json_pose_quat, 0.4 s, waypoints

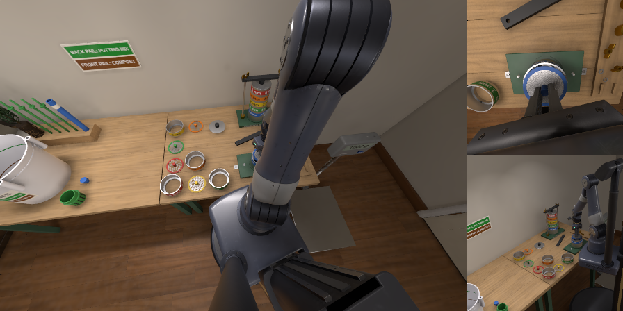R 287 -141 929, 1 0 -100, -1 -100 0, 14. Base. Head -23 61. Camera 1 128 1555, 45 -19 -87, -38 -92 0
{"arm": {"position": [0.287, -0.141, 0.929], "rotation": [0.001, -1.000, 0.006, -0.003], "gripper": 0.014}, "base": [0.000, 0.000, 0.000], "head": [-0.394, 1.059]}

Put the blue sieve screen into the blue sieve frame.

{"arm": {"position": [0.285, -0.142, 0.912], "rotation": [0.001, -1.000, 0.006, -0.002], "gripper": 0.008}}
